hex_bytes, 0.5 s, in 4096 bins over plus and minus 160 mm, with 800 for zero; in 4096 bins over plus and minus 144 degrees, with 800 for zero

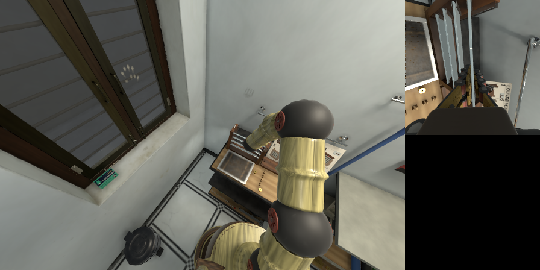R 369 791 587, 38 71 59, 39 -70 60, 5. Base. Camera 1055, 0 77 64, 100 0 0

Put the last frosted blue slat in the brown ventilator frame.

7EF7FA91F800800800DC0800800800
